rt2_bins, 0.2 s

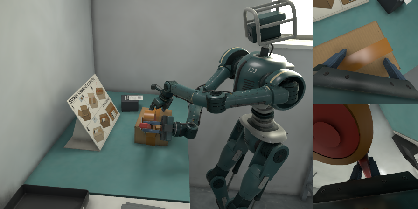R 651 116 208, 98 -15 13, 19 47 -86, 22. L 516 -189 120, 24 -42 -88, -87 -49 0, 110. Base. Camera 910 1194 816, -25 -88 -41, -97 26 3

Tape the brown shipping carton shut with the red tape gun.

0 125 121 128 131 127 128 254 128 128 128 128 128 128 0 128 128 128
